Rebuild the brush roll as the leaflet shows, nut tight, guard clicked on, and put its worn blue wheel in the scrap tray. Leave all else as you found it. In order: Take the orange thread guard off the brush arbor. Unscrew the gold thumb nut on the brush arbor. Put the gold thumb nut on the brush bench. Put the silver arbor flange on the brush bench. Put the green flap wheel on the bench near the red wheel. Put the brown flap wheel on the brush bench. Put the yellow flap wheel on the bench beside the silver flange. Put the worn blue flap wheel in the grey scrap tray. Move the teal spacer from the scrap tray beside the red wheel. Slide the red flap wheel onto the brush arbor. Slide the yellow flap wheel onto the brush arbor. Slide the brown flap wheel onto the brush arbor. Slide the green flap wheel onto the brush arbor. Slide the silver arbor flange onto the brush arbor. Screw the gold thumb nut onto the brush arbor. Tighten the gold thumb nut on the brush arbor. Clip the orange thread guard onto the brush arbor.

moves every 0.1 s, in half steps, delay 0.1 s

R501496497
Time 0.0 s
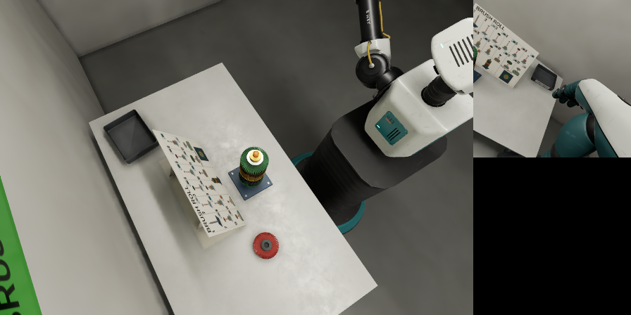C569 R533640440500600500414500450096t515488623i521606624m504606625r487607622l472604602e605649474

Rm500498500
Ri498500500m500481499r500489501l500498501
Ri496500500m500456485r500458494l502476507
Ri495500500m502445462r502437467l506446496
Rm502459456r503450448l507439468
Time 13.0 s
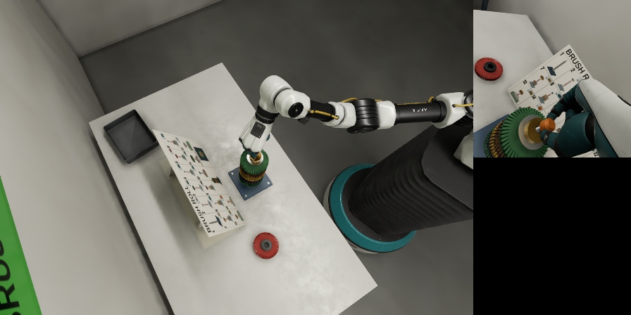C569 R521710339500600500450500414004t514534624i515561625m506545563r489543556l478542551e604691362

hold
R504490500
R504482500
R507468500498504501500
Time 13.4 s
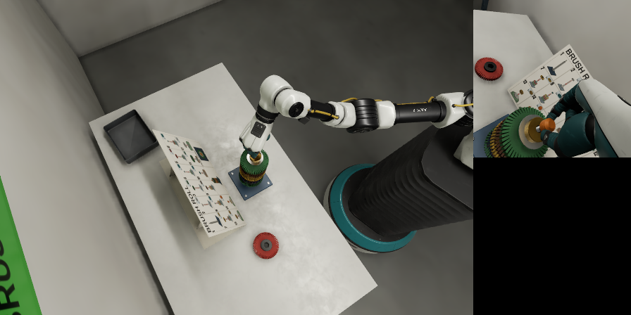C569 R521709339500600500450500414004t514534624i515561625m506545563r489543556l478542551e604691362

R507460500498508501500
R513466499500518500500
R519480492500526500500
R528496489500532500500
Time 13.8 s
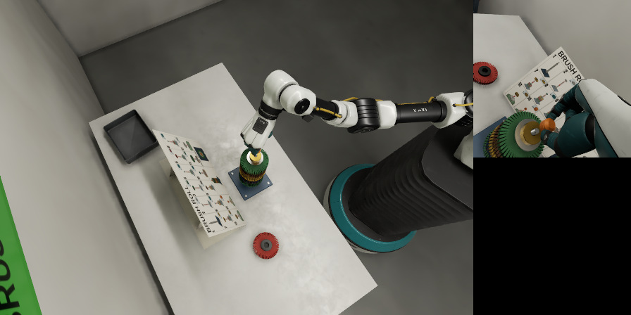C569 R522704338500600500442500418004t514534624i515561625m506545563r489543556l478542551e604690362

R533504485500532500500
R539514482500530500500t506532485
R545524481500528500500
R549534480500528500500
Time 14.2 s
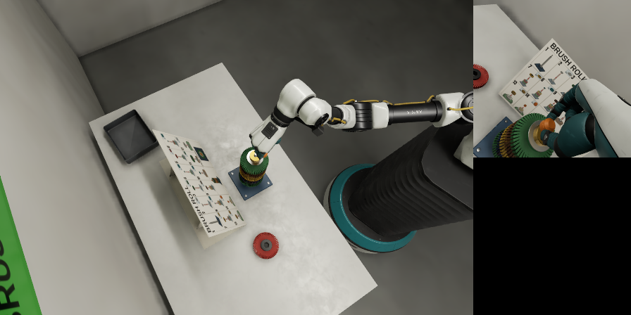C569 R528706335500600500426500433004t515533624i515561625m506545563r489543556l478542551e606703368

R552540481499528498500
R554548480499528498500
R556556480499528498500
R557564485500530500500
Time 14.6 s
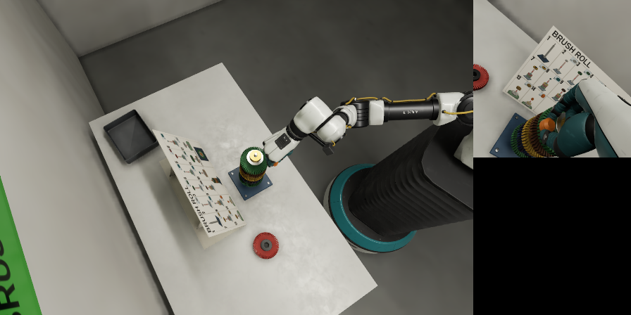C569 R538715331500600500414500448004t516533624i515561625m506545563r489543556l478542551e611714378

R557572489500532500500
R558582494500534500500
R556592502499536498500
R549598513499536498500
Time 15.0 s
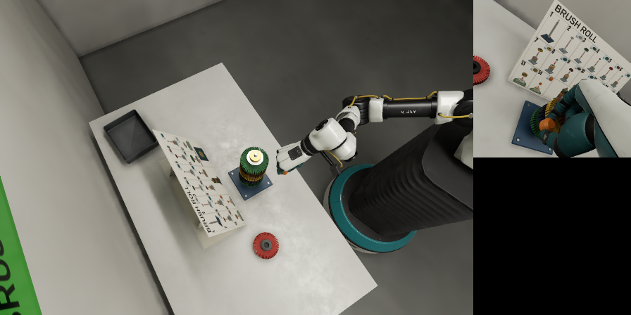C569 R549731329499600500405499469004t516533624i515561625m506545563r489543556l478542551e618723387

R540598524500538500500
R524598537500538500500
R512594547502538499500
R497590562502540499500
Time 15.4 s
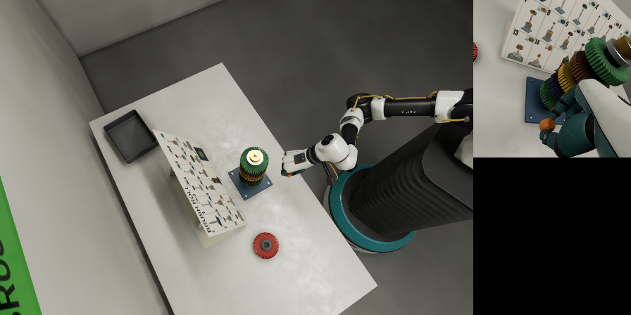C569 R555751334500600500400500495004t516533624i515561625m506545563r489543556l478542551e627732394

R487586568500540500500
R478580569500538500500
R474576562500536500500
R479564545500530500500
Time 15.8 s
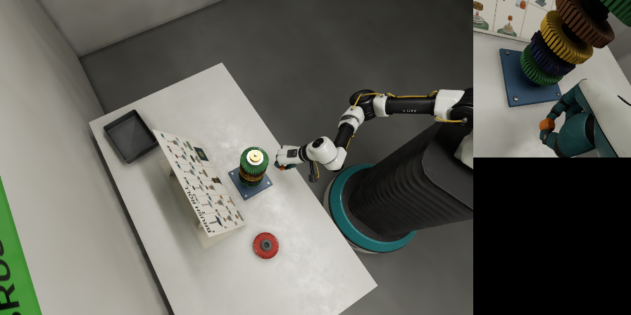C569 R552769348500600500402500522004t516533624i515561625m506545563r489543556l478542551e632735400

R489556524500522500500
R497544509
R501538502501504502500
R503520501
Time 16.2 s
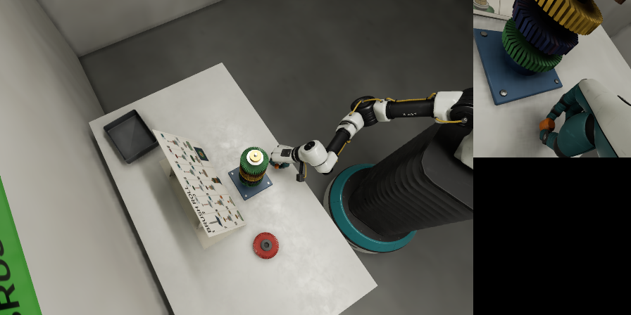C569 R549780352501600500406501534004t516533624i515561625m506545563r489543556l478542551e635740396

hold
hold
Rt503525490i505475489
R502496499t501509497i502491497
Rt500499500i500501500
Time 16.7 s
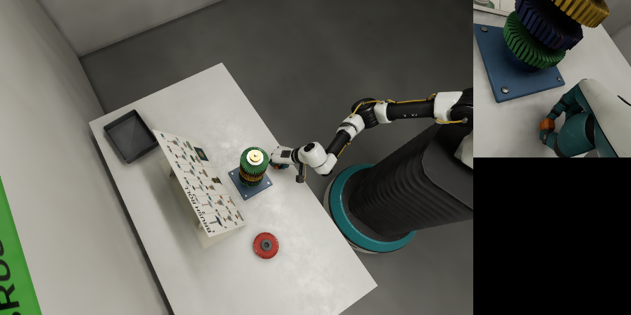C569 R550782352500600500406500534004t516533624i515561625m506545563r489543556l478542551e637742395

R500492500t500497500i500503500
R503478501t500496500i499505500
R503464501t500490500i499510500m500499505r500498503l500498504
R502456499i500508500m500499504r500499503l500499503
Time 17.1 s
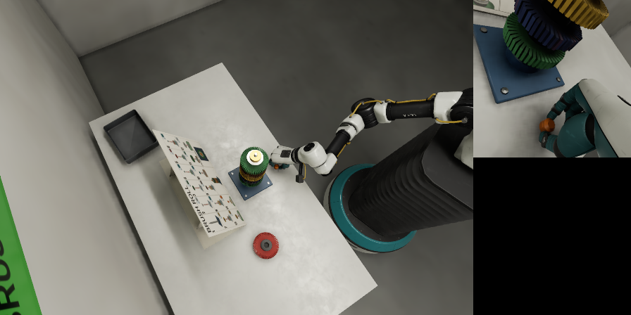C569 R549781352500600500406500535009t515530624i515564625m506545563r489543556l478542551e636741395

R502458499t500495500i500504500m500499507r500498506l501498506
R502470499m500500506r500499503l501500503
Rm500500506r500500502l500500503
Rm500499503r500500502l500500502
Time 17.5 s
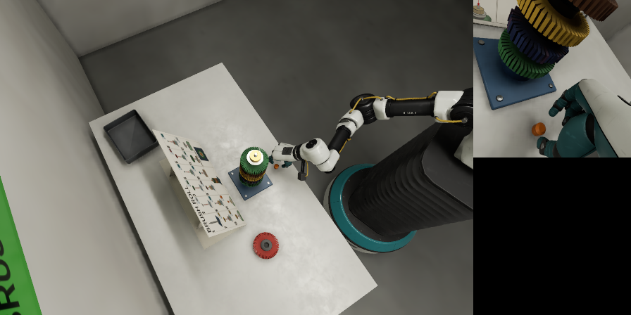C569 R550774352500600500406500535020t515522624i515572625m507543570r490541562l478540556e634738398

Rm500500502
Rr500500502
Rr500500502l501500501
hold
R499496498l501500501
Rr500499501
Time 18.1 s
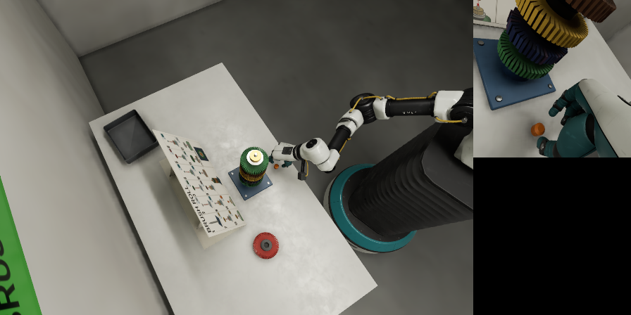C569 R549774352500600500406500534020t515522624i515572625m507543574r490541565l479540559e633737398

hold
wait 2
Rt500496501i500505501m499500505
Rt500486502i502513502m499505523
Rt500475501i505525501m498528544
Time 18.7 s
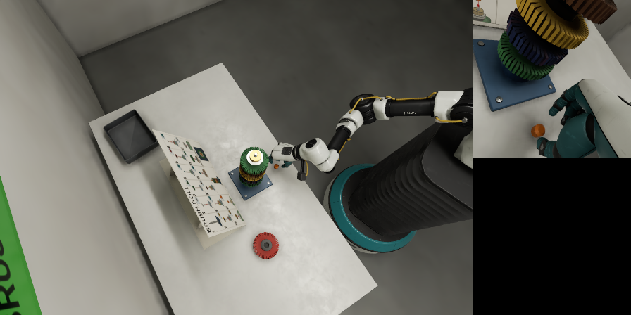C569 R549774352500600500406500534024t515520625i515575626m506543577r490540566l479540559e633738397

Rt500474499i505528498m498551544
Rt500479497i506520497m499550526
Ri505509497m503536507
Ri503503499m502518500
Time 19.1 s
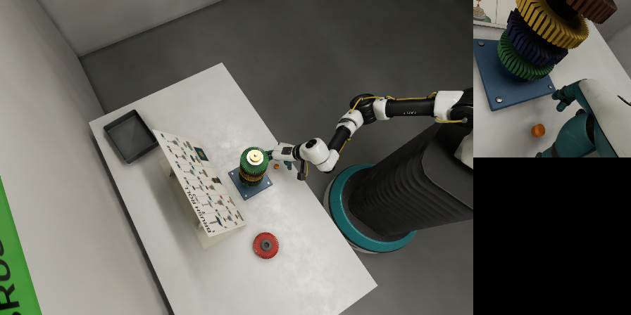C569 R549774352500600500406500534093t515491624i522604625m504594626r490540566l479540559e633738397

hold
R500492500t500505501i500492501m501493499
R494476502500506500500t500511501i500484501m501488500
R484456505500510500500t500515501i500486501m500488500
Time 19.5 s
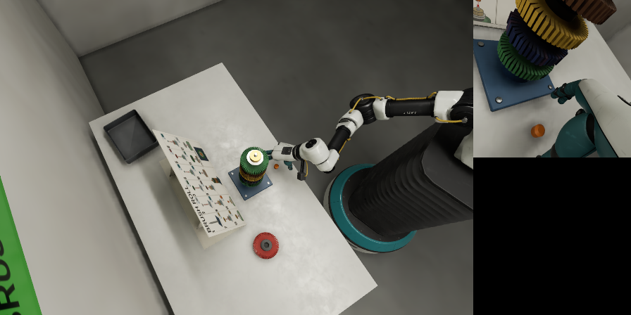C569 R549773352500600500406500535094t515491624i523600625m506600625r490540566l479540559e633737397

R471432514500512500500t500512500i500488500m500488500
R461414521500508500500t500511500i500489500m500488500
R457402526500504500500t500502500i500499500m500499500
R457398526t500512500i500496500m500496500r500500499l500500499
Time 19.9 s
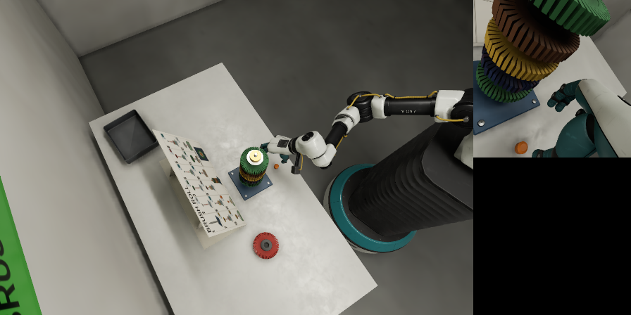C569 R542760355500600500409500541062t515507624i523583625m506585625r490540566l479540559e627732396

R456398521500498500500t500504500i500497500m500495500r501500500l500499500
R458396516500494500500m500495500
R459396507501490502500t500505500i500497500m500497500
R461398499501490502500t501519497i500491499m500492498r499500498l500501498
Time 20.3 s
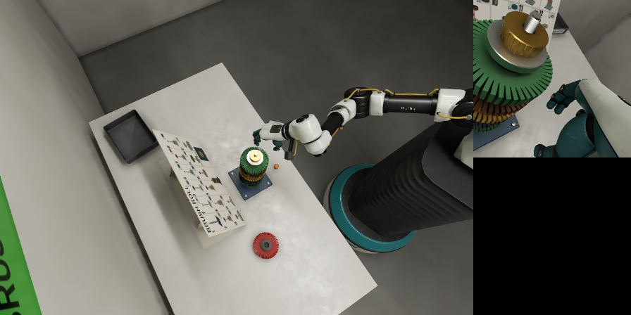C569 R533740360501600500408501539054t515512625i523581625m506581625r491540566l479539559e619722394

R465402487501490502500t500505500i500497500m500496500r499500500l500501500
R468408476500490500500t500495500i500502500m500501500l500500501
R471414462500490500500
R476420451
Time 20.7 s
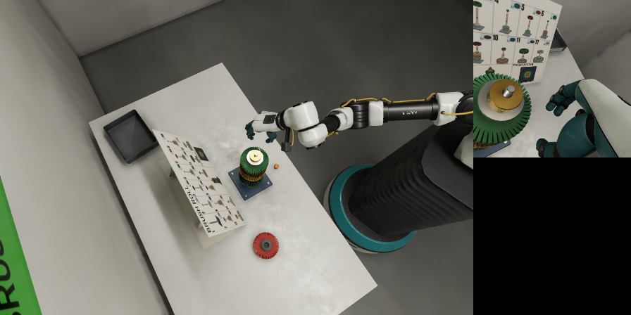C569 R525721357501600500405501532046t515518624i523578625m506578625r490540566l478539559e612717379

R482432435501500502500
R488448429501508502500
R494472435501518502500t500499500
R499494451501528502500
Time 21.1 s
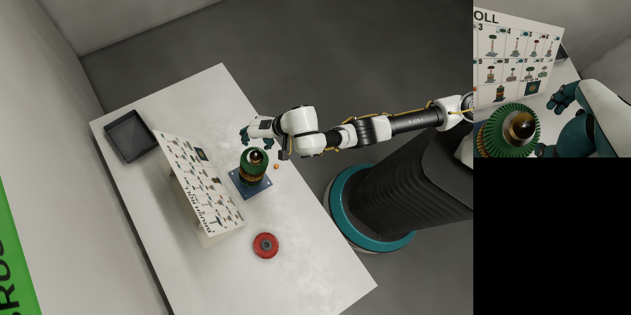C569 R521710344501600500406501534051t515514624i523580625m506580625r490540566l478539560e608708355

R503516472501528502500
R504528488501522502500
R503536498501514502500
R503538501
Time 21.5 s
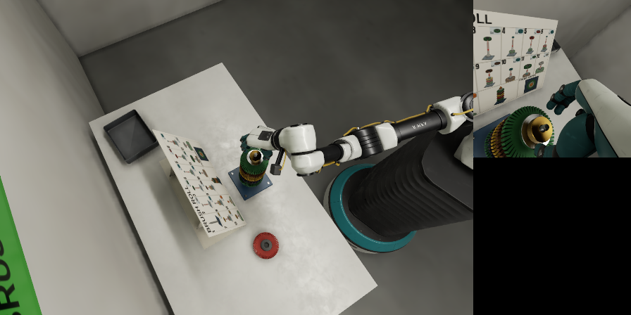C569 R521714339500600500413500549051t515513624i523580625m506580625r490540566l478539560e609705345

R503524501
hold
R504496500
hold
hold
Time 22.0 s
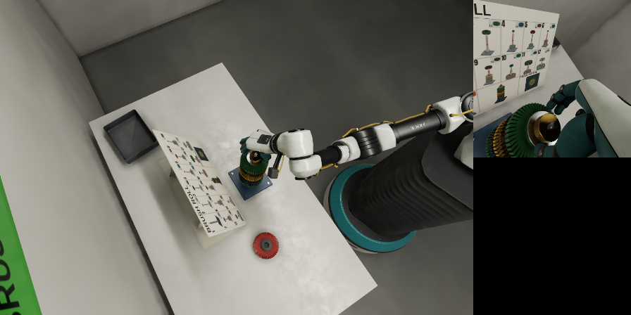C569 R520718339500600500414500550051t515513624i523580625m506580625r490540566l478539560e610708346

hold
Rt500506500i500494500m500494500
Rt500512500i500488500m500488500
Rt500512500i500488500m500488500
Rt500511500i500490500m500490500
Rt500500499i500499500m500499500
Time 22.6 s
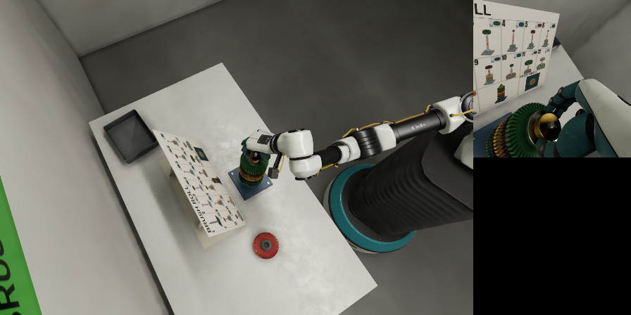C569 R521718338500600500414500550035t515521625i524570625m506571625r490540566l478539560e610708346

Rt501513497i499494498m500494497r500500499l501500499
Rt502526492i498488496m499488495r500500497l501500497
Rt503536488i498484495m499484494
R504496502498496501500m499484494r500500497l501500497
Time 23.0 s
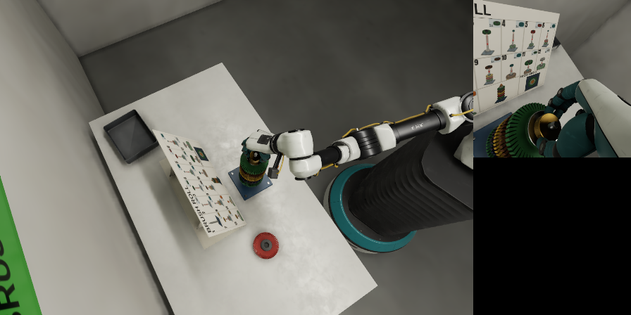C569 R520719338500600500414500550032t516522624i523568625m506569625r490540564l479539558e610708346

R504496502498482501500t503535488i498483495m500483494r500500497l501501497
R504496502500464500500
R503496501500438500500r500500497l500500498
R503496501500416500500t498535487i498482495r500501497l500500498
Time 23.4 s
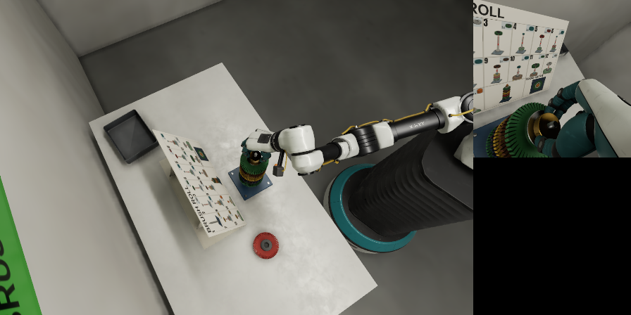C569 R521718339500600500407500536031t520522624i523569625m506568625r490540561l479540555e610710349

R503496498500400500500
R503496498500398500500t491535487i499481494m500486494r500501498l500501498
R503496498498430501500
R503496501498470501500
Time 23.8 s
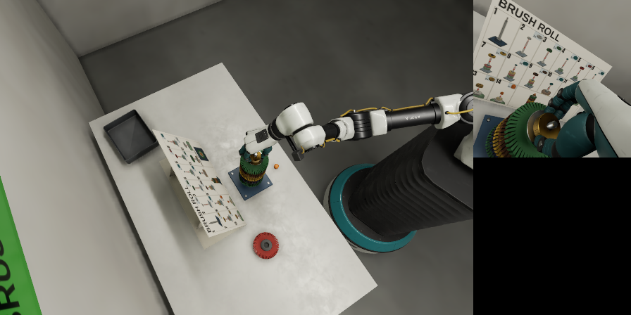C569 R521718338500600501404501472031t518523624i524568625m506569625r490541558l479540552e609712364

Ri498484495r500501499l500501499
hold
hold
R511496476t501518496i498492498m499491497
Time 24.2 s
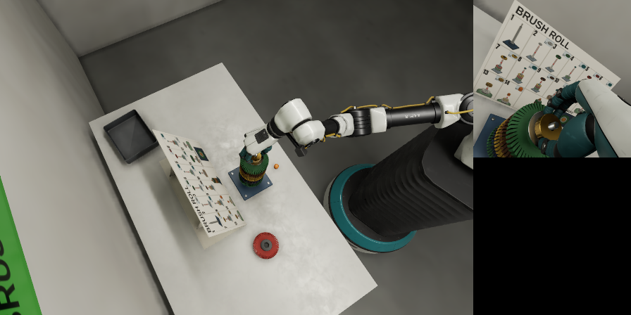C569 R521718338500600500406500465031t513522624i525567625m507569625r490542557l478541551e609711367

R518494450t501500500i499500500m500499500r500499500
R500494441t502498500i500502500m500502500
R478494455t504496500i501508501m501503500
R470496510t501492500i501509500m500507500r500500503l501498502
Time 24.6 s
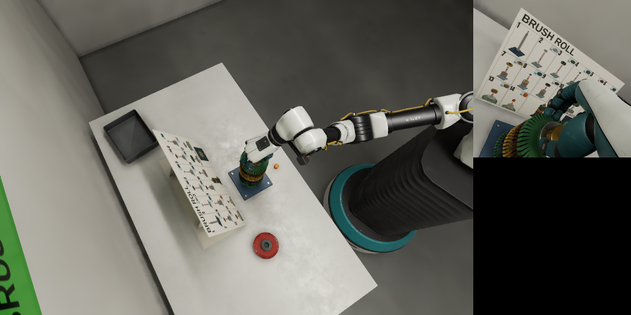C569 R520718330500600500406500466031t513522624i524567625m506570625r490541557l478541551e609712361

R476496559t501495500i500507500r500499504l501498505
R473496587t502498500l500499504
R471496591t493500500r500500505l500499503
R498496578t486507500l500500502
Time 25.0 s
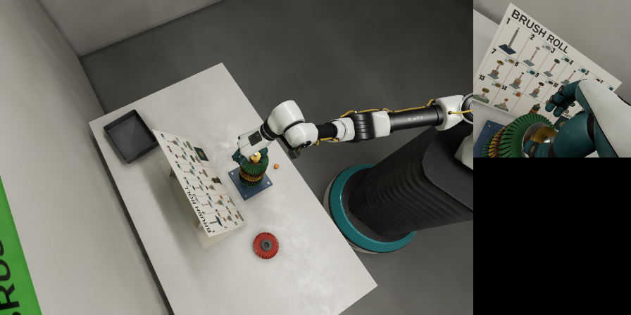C569 R516718338501600500406501466055t531505624i524575625m506576625r490540561l479539555e607707361

R535496554t487517500r500501503
R567498523t497506500r500500502l500500502
R562492479t499502500r500500502
R544492436t501499500l500500502
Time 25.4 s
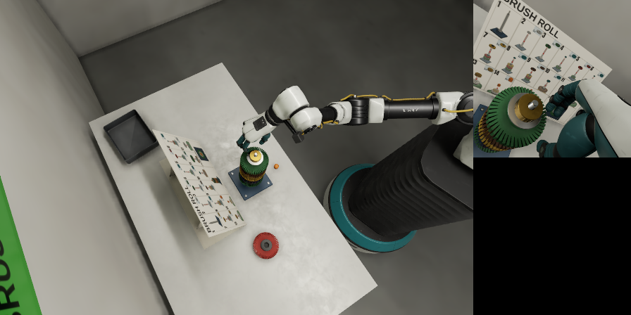C569 R521718349500600500406500466042t514519624i524576625m506576625r491540565l478539558e609710378

R537496414
R542498406i501492500
R510498427i501487500m501493499
R461496454i500496500m501488499
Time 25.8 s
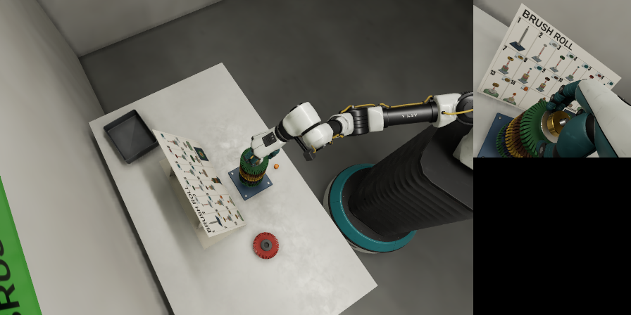C569 R527718333500600500406500466046t515518624i523577625m506581626r490541566l478539559e610715370

R436494486i501500500m500497500
R453498530
R471498569m500501500
R471496583
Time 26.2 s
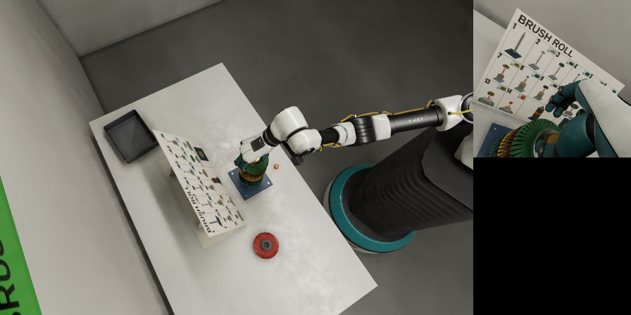C569 R517718333501600500406501466043t520517624i524575625m506575625r490541566l478539559e608708358

R476496585t492501500
R508496571t484511500
R547498546t489515499
R568496509t497504500
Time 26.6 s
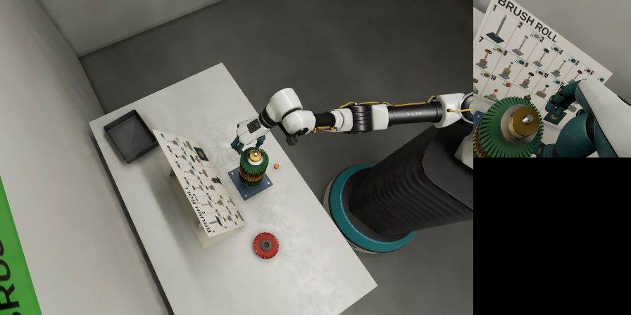C569 R516718347500600500406500467044t516517624i524575625m506575625r490541566l478539559e607706368

R555492464
R541492428t502498500
R538494408i501499500
R532496410t501499500i502489500
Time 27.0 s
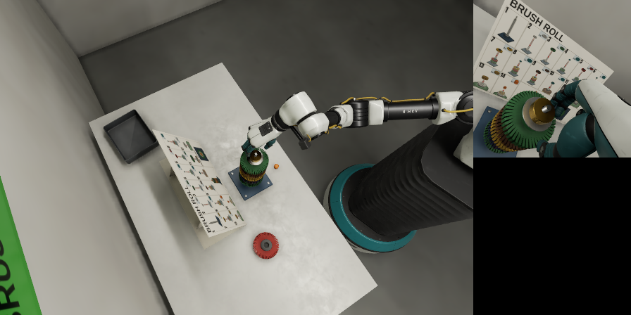C569 R524718342499600501405499468050t514518624i522587626m505580626r490541566l478539559e610713376

R497496433i500488499
R451494461i500497500m501491499
R441496500i500501500m500498500
R459500543
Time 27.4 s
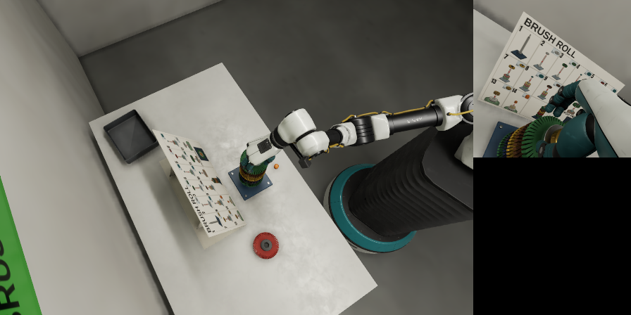C569 R521717329500600500406500466042t515518624i524574625m507575625r490541566l478539559e609712360

R471498576m500501500
R467494586m500501500
R483496580t491504500
R519496562t486516500
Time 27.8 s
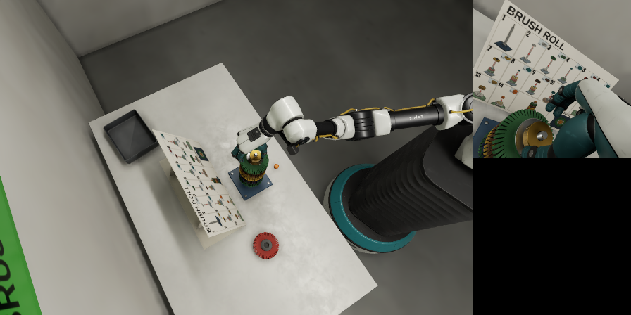C569 R515717341501600500406501466056t523504625i523576625m507576625r490541566l478539559e607705362

R557500537t493509499
R567494500t497502500
R552490455
R538492423
